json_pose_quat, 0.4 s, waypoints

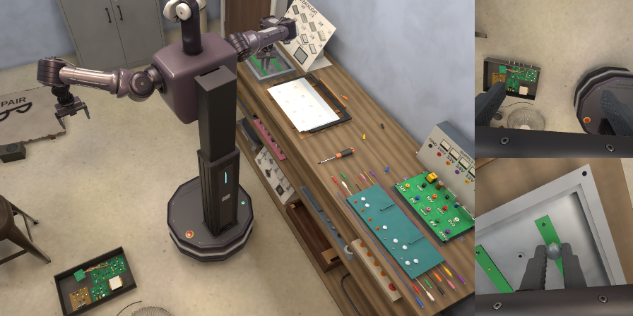R 343 -622 819, 0 1 -100, 49 87 1, 17. L 439 454 897, 0 0 -100, 0 -100 0, 110. Base. Camera -1019 566 2223, 50 -37 -78, -57 -82 2
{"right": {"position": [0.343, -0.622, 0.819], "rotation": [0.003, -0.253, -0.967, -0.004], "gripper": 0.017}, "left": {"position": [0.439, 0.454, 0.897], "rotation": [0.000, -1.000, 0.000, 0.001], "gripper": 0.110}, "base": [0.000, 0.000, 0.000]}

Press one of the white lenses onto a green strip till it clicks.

{"right": {"position": [0.345, -0.627, 0.816], "rotation": [0.001, -0.254, -0.967, -0.001], "gripper": 0.008}, "left": {"position": [0.439, 0.455, 0.897]}}
